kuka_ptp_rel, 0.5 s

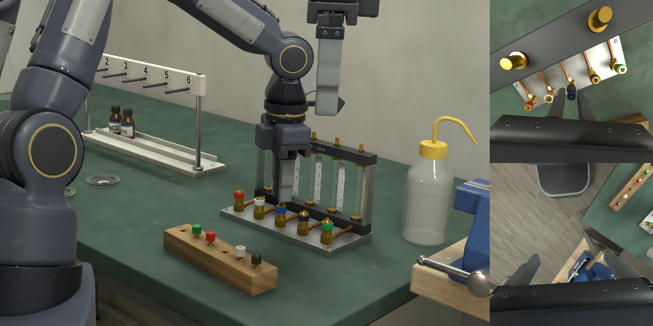R joints -46 38 -7 55 -11 100 39, 443 43 326, 0 0 -100, 0 100 0, 110. L joints 49 18 22 100 -29 57 -171, 384 451 72, 0 0 -100, 40 -92 0, 20. Torso joints 442. Camera 438 -739 484, -9 95 -29, 99 11 3

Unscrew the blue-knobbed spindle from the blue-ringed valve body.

L: PTP_REL {A1 -0.06, A2 -0.30, A3 -0.02, A4 0.35, A5 -0.12, A6 -0.41, A7 -0.07}
L: GRIP(2.8)
